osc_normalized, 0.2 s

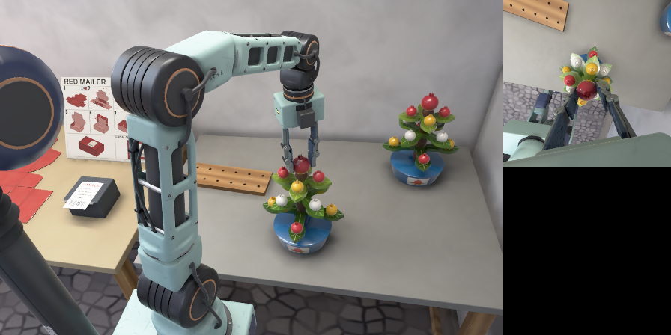R 415 -169 283, 1 -1 -100, 46 -89 1, 44. Base. Camera -312 -261 890, 73 22 -64, 20 -97 -10

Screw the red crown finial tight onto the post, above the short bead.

[-0.002, 0.002, -0.001, 0.004, 0.007, -0.655, 0.51, 0.000, 0.000, 0.000]
